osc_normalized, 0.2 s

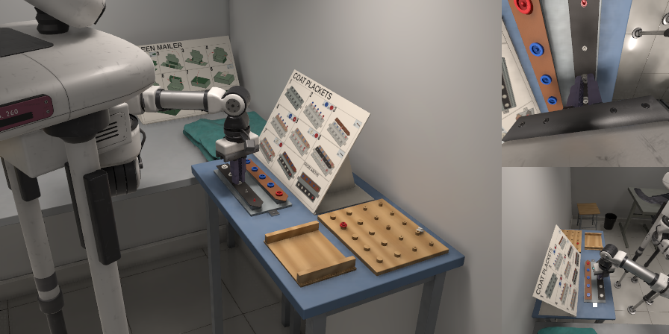R 636 33 42, 0 -1 -100, -99 15 0, 9. Camera -254 -898 741, 63 63 -46, 70 -71 -1

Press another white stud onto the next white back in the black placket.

[0.000, 0.000, -0.056, 0.000, 0.000, 0.000, 0.99]
